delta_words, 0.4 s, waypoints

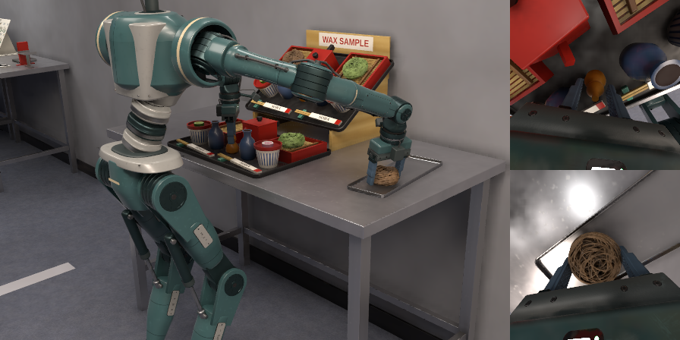R 342 587 1573, -10 98 19, 90 0 43, 80. L -95 549 1890, 0 100 0, -7 0 -100, 43. Base. Camera 606, -1 33 94, 100 3 0

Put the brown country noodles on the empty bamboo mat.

R left 1 up 18 away 1 tipaway 0 close 1 L up 24 tipaway 0 B500500500
